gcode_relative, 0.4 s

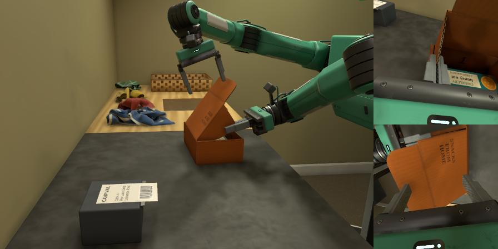R 668 24 231, -34 1 -94, 94 -1 -34, 99. L 614 98 106, 96 2 -26, 3 -100 1, 2. Base. Camera 886 963 382, -16 -95 -28, -99 16 0

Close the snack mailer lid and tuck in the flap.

T1 G91 G1 X-23.0 Y-2.6 Z-28.5 A-0.2 B1.0 C1.2 S99.1
T2 G91 G1 X0.0 Y0.0 Z0.0 A0.0 B0.0 C0.0 S0.0
